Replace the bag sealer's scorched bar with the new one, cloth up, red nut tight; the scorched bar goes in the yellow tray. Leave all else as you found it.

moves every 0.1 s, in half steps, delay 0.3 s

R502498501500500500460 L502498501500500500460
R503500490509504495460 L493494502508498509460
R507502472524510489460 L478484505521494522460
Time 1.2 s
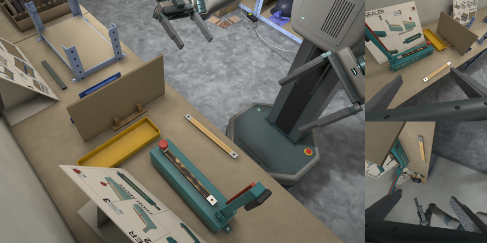C555 R516657442552533421576525560128e524689545 L572641361429571498478481596128e678629312

R512506453541516481460 L458470502536492542460
R515508440553524476467 L440450498551490561461
R516508436557528474500 L436434490552492576500
R513508439554530477500 L445420482546496583500
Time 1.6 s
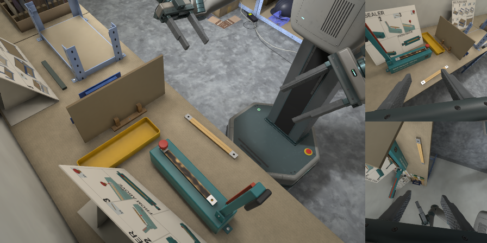C555 R516657440551537422578517560065e522687544 L570639362424565501477473593064e679630312

R511508445550530479500 L456414478536500589500e567586538
R510510446546530481500e458462430 L471416482522510587500e551586539
R510510446545532482500 L489424491502520587500e537580537
R511510445544534484500 L504434501485528586500
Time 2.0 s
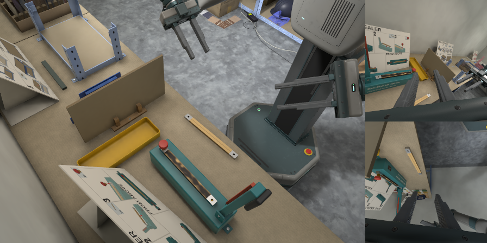C555 R518659427545556431588484545046e510676535 L558627359403520512496438578040e694646318

R510512446544534487500 L516458515469534573500
R507514447541536487500 L524486534455542559500e499476489
R507514447541536487500 L531510548444546544500e487440474
R507514447540538489500 L536538557436552525500e477434471
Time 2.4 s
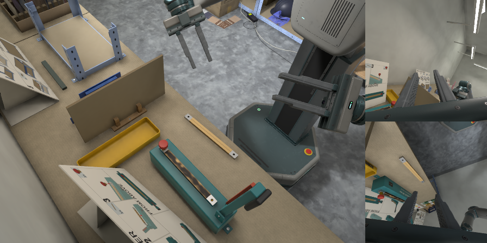C555 R520662418539569440592466521046e504670522 L557615358407474527537448577040e699656322

R508516445540540491500 L540566558430554510500
R508518445540542491500e480446422 L540588555424556495500
R509520441542548493500e480432420 L541614541417552482500
R507522437543552494500e480420420 L542636521408548467500
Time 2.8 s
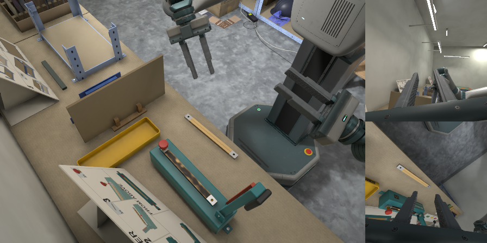C555 R521664409534579449590458495046e501665511 L561618365423469556563482576040e698649319

R507526431544558497500e487416405 L545656492401538454500
R506528425544562500500e496412394 L547668458393528442500
R506528423544566502500e505408386 L547658430397516437500
R506528423545570505500e520416377 L543634414404504438500
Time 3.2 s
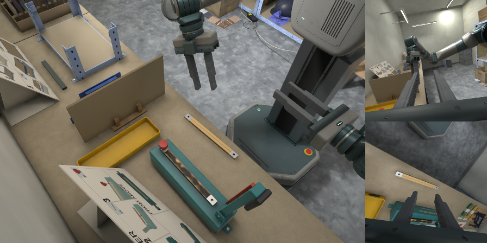C555 R522668398525589463582460459046e498655497 L568638371444511582583506555040e692636315

R506528423542572508500e531416373 L538600415420496446500
R508528424538572513500e542414372 L533570427436492458500
R506524433533564516500e547424384 L523542449456492472500
R504518447524552514500e547448404 L513520474476496486500
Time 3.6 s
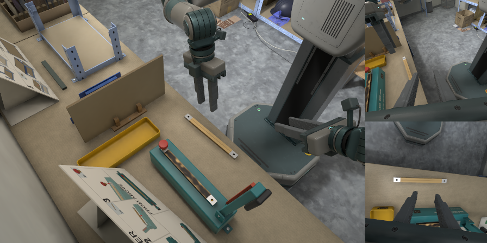C555 R523674384513597481558477422046e498640478 L576665360467571563590503544040e685623312

R502510466515534510500e536472436
R501504486506518505500
R500500497 L499496504498500499500
hold
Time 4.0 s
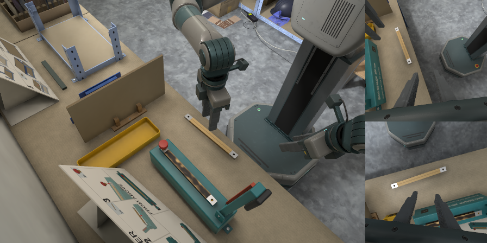C555 R524678372501600499525499403046e507626455 L580672351477588542588500547040e679616311

hold
hold
hold
L502498504
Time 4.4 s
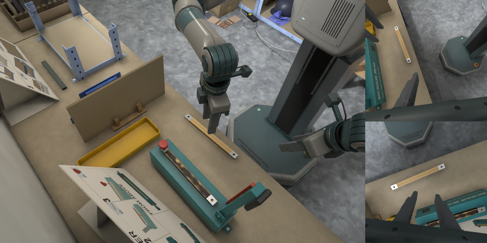C555 R524678372500600500522500402046e508625454 L580672351478588541588500547040e679616311

R502496504 L502498507
hold
hold
R502498504
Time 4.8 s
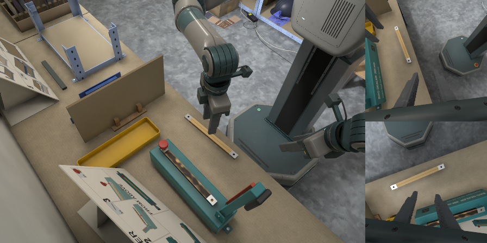C555 R524678371500600500522500402046e508625454 L580672351478588542588500547040e679616311

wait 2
B501499501
B504494504
B511484510
L496498505 B518472516
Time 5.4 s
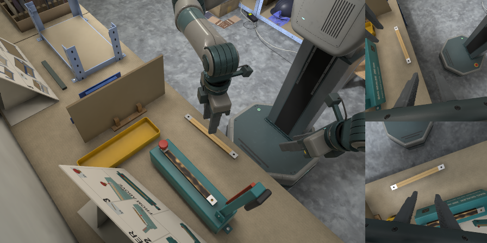C555 R524678372500600500522500402046e508625454 L580672351478588542588500547040e679616311

B526463522
B531455527
B535450530
B537447532
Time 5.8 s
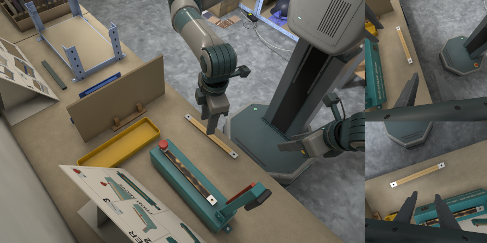C555 R521678370500600500525500403046e501625453 L578672352476588541587500549040e676616314

B537448533
B536449532
B532454528
B528460524
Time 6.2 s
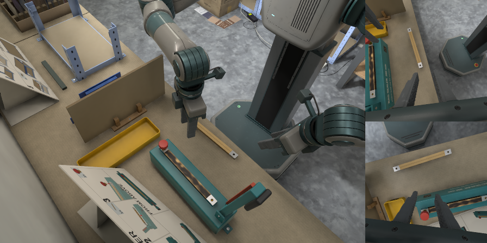C555 R503678367500600500534500406046e475625445 L561672353473588538582500557040e664616327

B521469519
B514479513
B507490506
hold
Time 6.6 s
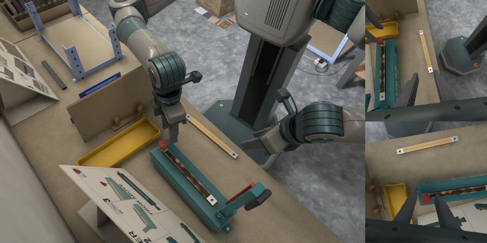C555 R491679362500600500541500409046e457625439 L549672353470588536577500564040e655616335

hold
hold
hold
hold
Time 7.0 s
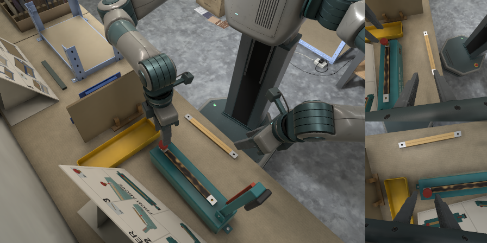C555 R488678361500600500543500410046e454625438 L547672353470588536576500565040e653616336

hold
hold
hold
hold
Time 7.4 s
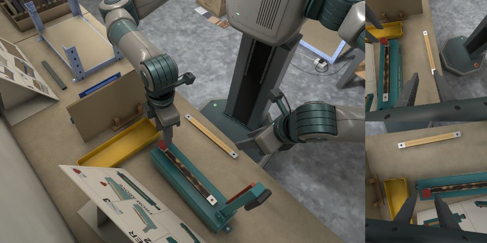C555 R489678360500600500543500410046e455625438 L547672353470588536576500565040e653616335

hold
hold
R499516502
R499534502
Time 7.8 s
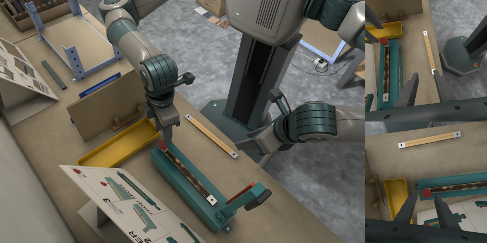C555 R489678360500600500543500410046e455625438 L548672353469588536576500565040e653616336

R497552500
R496556499
R497554497
R498546499
R500528500
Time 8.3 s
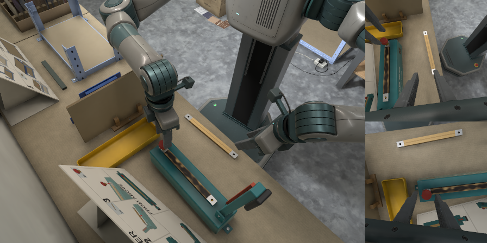C555 R488684360500600500543500410046e455629438 L548672353469588536576500565040e653616336

hold
hold
R499498504500500500460
R499498504500500500460
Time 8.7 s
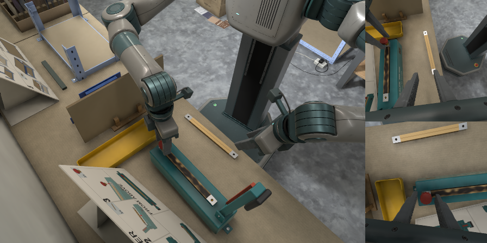C555 R488692359500600500543500410046e455633438 L548672353469588536576500565040e653616336

R497498503500500500460
hold
hold
hold
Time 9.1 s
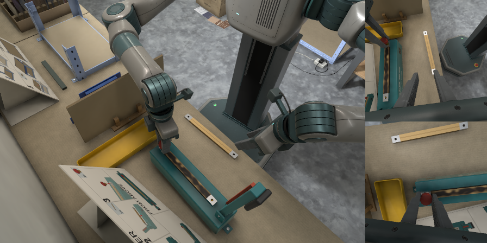C555 R488692360500600500543500410028e455633438 L548672353469588536576500565040e653616336

R499494502500484500500
R499490502500462500500
R499488502500428500500
R499488502500398500500
R499488502500378500500
R499488502500372500500
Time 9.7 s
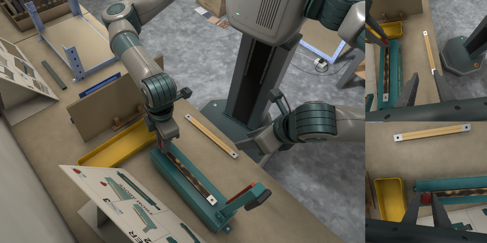C555 R488692360500600500550500413028e455633438 L548672353469588536576500565040e653616335

R499488502500370500500
R499488502499370502500
R500488503499368502500
R500488503499370502500
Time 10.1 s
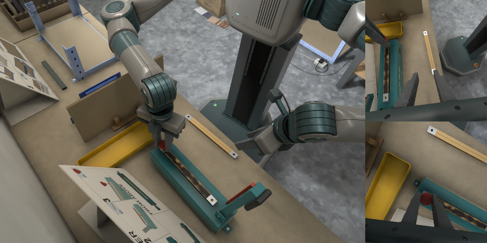C555 R488692360500600500595500470028e455630438 L548672353469588536576500565040e653616336

R500488503499370502500
R500488503497370500500
R500488503498370499500
R500488503498370499500
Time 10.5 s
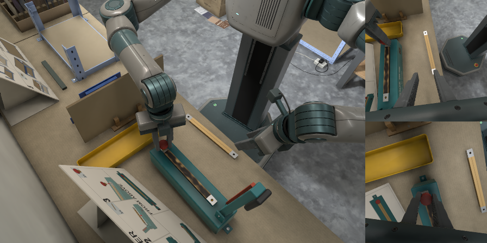C555 R488692360500600500593500537028e455628438 L548672353469588536576500565040e653616336

R500490503498370499500
R500490503498370499500
R500490503498370499500
R500490503498370499500
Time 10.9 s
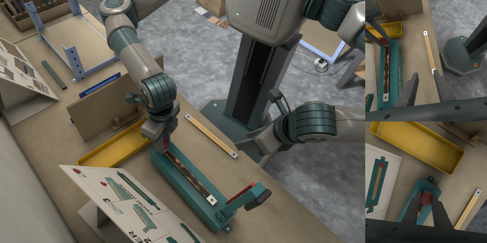C555 R488692360500600500532500595028e454626438 L548672353469588536576500565040e653616336

R500490503498370499500
R500490503498370499500
R500490503498370499500
R502490504498370499500
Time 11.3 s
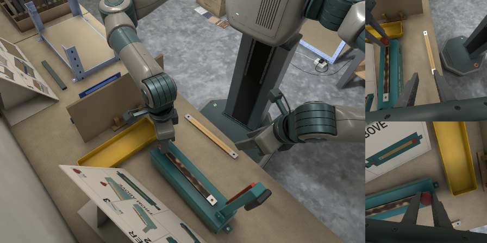C555 R488692359500600500466500594028e454625438 L548672353469588536576500565040e653616336

R502490504500370500500
R502490504501376498500
R500490503501412498500
hold
